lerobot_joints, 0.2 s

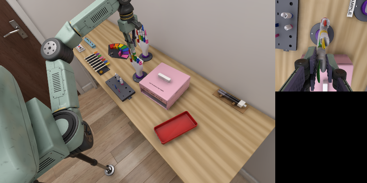R joints -71 116 78 77 66 107 71, 700 252 1036, -1 0 -100, 99 13 -1, 15. Torso joints 584. Base. Camera 360 -337 1495, 28 55 -79, 78 -61 -15
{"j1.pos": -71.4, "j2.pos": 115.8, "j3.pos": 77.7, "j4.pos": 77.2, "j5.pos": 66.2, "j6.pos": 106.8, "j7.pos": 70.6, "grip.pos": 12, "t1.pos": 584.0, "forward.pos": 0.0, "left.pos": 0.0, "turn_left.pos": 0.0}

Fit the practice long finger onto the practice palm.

{"j1.pos": -71.0, "j2.pos": 115.8, "j3.pos": 78.0, "j4.pos": 76.7, "j5.pos": 66.7, "j6.pos": 106.6, "j7.pos": 70.9, "grip.pos": 0, "t1.pos": 584.0, "forward.pos": 0.0, "left.pos": 0.1, "turn_left.pos": 0.0}
